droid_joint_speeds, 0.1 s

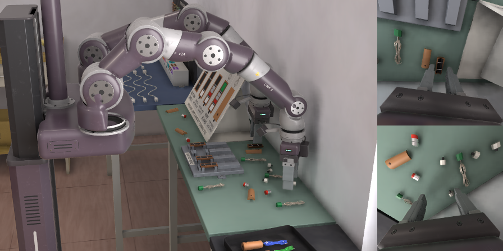R joints 3 46 42 42 -1 48 27, 570 -222 33, 3 -1 -100, 50 87 0, 70. L joints -16 68 -8 74 -10 48 20, 563 78 42, 0 14 -99, 5 99 14, 29. Torso joints 701. Base. Camera 34 -1517 722, 17 92 -36, 98 -18 0

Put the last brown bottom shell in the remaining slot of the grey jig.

[0.00, 0.00, 0.00, 0.00, 0.00, 0.00, 0.00, 0.26, 0.14, -0.02, 0.03, 0.06, 0.38, -0.16, -0.40, 0.69, 0.000, 0.000, 0.000, 0.00]
